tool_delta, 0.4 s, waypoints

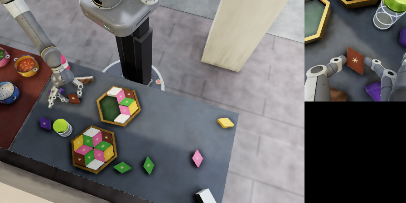R -432 1194 548, 21 86 -47, -91 0 -42, 48, tips 0 -37 176, 30 125 157, 0 35 178, -30 124 157. Camera 2034, 1 92 40, 100 -2 0

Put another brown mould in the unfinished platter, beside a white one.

R501500498500500500482t500504499i500495504m500496499r500494505
